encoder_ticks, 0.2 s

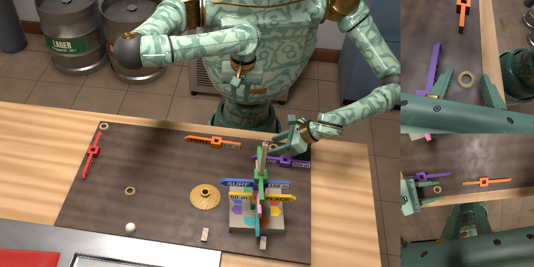R joints 113 33 -88 132 -111 109 -108, 336 -100 1008, -1 0 -100, -14 -99 0, 24. L joints 54 37 -71 110 110 -73 -36, 358 21 809, -28 -65 -70, -92 39 0, 50. Torso joints 273. Base. Camera 1270 -294 1890, -67 6 -74, 9 100 -1
3328,2426,1047,3550,786,3288,819,24,2667,2475,1241,3294,3300,1215,1637,50,273,0,0,2048

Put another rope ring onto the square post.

3328,2426,1047,3550,786,3288,819,24,2667,2474,1241,3293,3301,1215,1636,23,273,0,0,2048
